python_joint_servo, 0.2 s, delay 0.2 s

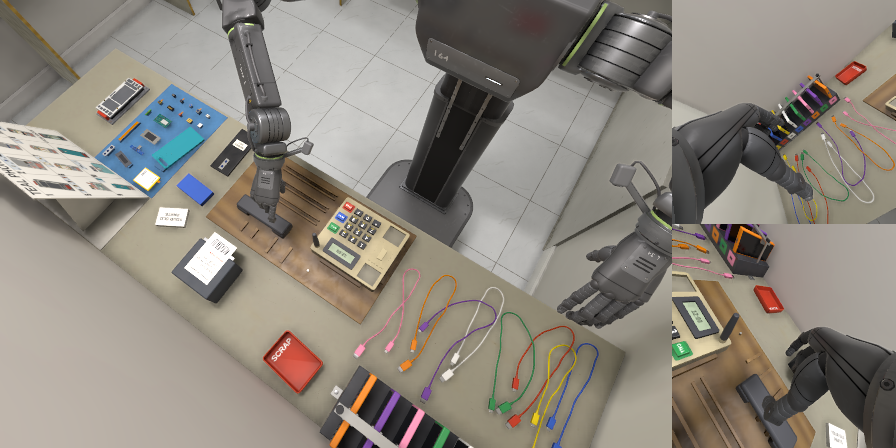R joints 82 60 -106 108 51 -39 45, 525 -218 975, 0 0 -100, 92 38 0, 42, tips 13 1 99, 13 77 100, 6 36 63, -8 33 55, -18 33 50. L joints 129 89 -109 131 79 -77 43, 423 332 1208, 0 0 -100, -100 0 0, 81, tips 13 10 103, 18 -89 104, 3 -90 105, -11 -90 102, -24 -88 86. Torso joints 831. Base. Camera 711 111 1738, -28 -23 -93, -58 81 -3
right.servo_j([1.433, 1.043, -1.853, 1.889, 0.899, -0.681, 0.786])
right.gripper.move(0.042)
right.move_thumb(0.013, 0.001, 0.099)
right.move_index(0.013, 0.077, 0.100)
right.move_middle(0.006, 0.036, 0.063)
right.move_ring(-0.008, 0.033, 0.055)
right.move_little(-0.018, 0.033, 0.050)
left.servo_j([2.253, 1.553, -1.901, 2.284, 1.376, -1.349, 0.753])
left.gripper.move(0.081)
left.move_thumb(0.013, 0.010, 0.103)
left.move_index(0.018, -0.089, 0.104)
left.move_middle(0.003, -0.090, 0.105)
left.move_ring(-0.011, -0.090, 0.102)
left.move_little(-0.024, -0.088, 0.086)
torso.move(0.831)
base.move(0.000, 0.000, 0.000)

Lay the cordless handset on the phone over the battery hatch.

right.servo_j([1.255, 1.040, -1.789, 1.743, 0.650, -0.723, 1.143])
right.move_index(0.012, 0.077, 0.100)
right.move_middle(0.006, 0.036, 0.062)
right.move_ring(-0.008, 0.034, 0.055)
left.servo_j([2.252, 1.553, -1.901, 2.284, 1.375, -1.349, 0.753])
